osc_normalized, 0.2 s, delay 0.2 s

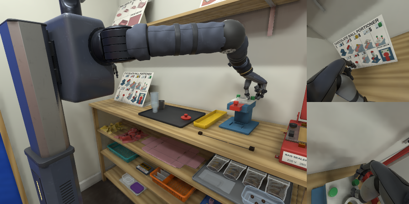R 632 -560 153, 0 0 -100, 57 -82 0, 28, tips 15 25 124, 24 68 125, 6 68 125, -10 41 65, -22 40 58. L 470 318 249, 0 0 -100, -95 -31 -1, 72, tips 15 12 123, 15 -105 123, 6 -44 74, -10 -40 66, -21 -39 60. Base. Camera -290 -613 348, 77 58 -25, 59 -81 -4

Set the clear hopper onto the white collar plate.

[-0.013, 0.083, 0.089, 0.000, 0.000, 0.007, -0.48, 0.000, -0.082, 0.000, 0.000, 0.083, 0.000, 0.000, 0.083, 0.000, 0.000, -0.006, 0.004, 0.006, 0.000, 0.004, 0.000, 0.000, 0.000, 0.000, 0.000, 0.000, -0.51, 0.000, 0.000, 0.000, 0.000, 0.000, 0.000, 0.000, 0.000, 0.000, 0.000, 0.000, 0.000, 0.000, 0.000, 0.000, 0.000, 0.000, 0.000]
